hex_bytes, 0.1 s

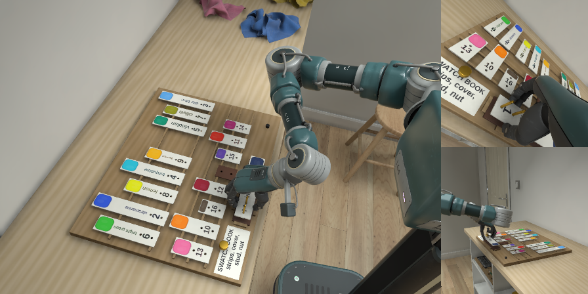R 118 764 480, 1 100 5, -96 0 27, 35, tips 15 21 124, 24 71 125, 7 71 125, -10 43 56, -22 42 51. Base. Camera 815, 6 75 65, 100 -7 0

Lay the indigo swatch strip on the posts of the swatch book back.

806800824800800800C9D800800800800800800800800800800800800800800800800800800
